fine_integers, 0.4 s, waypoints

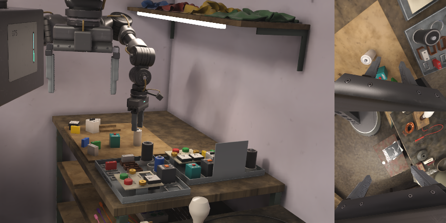R 461 -477 448, 0 0 -100, 97 26 0, 110. L 449 371 121, 0 -1 -100, -23 -97 1, 51. Camera 698 -1308 628, -8 97 -25, 99 9 7
46068,-47718,44825,19085,24926,32,11000,44883,37067,12130,31130,-3636,-31,5117

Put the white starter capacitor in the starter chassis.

46069,-47693,44825,19092,24914,19,11000,44096,44909,11764,31386,-1952,-54,5117
